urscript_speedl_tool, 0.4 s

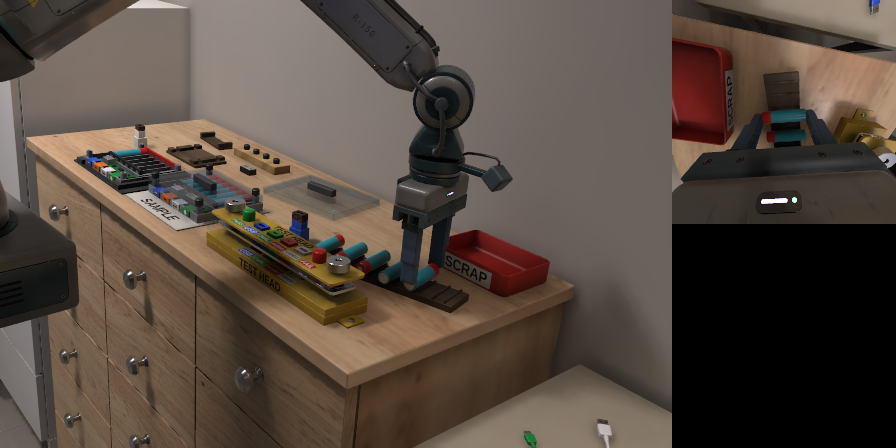R 144 397 892, 0 100 0, -59 0 -81, 63. Base. Camera 1336, 3 36 93, 100 -7 0

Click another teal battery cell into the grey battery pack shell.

speedl(in_tool([-0.056, -0.006, -0.090, 0.00, 0.00, 0.02]), a=5)
rq_move(133)
set_base([0.000, 0.000, 0.000])
